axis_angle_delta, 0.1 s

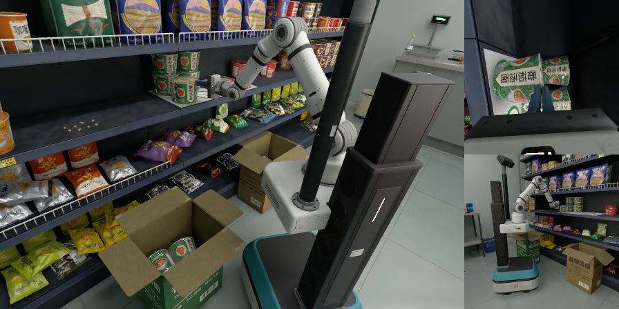R 668 395 944, 72 70 -3, 2 2 100, 3. Base. Camera -624 585 1330, 81 -25 -52, -25 -96 8

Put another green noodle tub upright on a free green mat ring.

position: 0.8 0.8 -0.5; rotation: 0.61 -0.80 0.02 1.4; gripper: 0.0
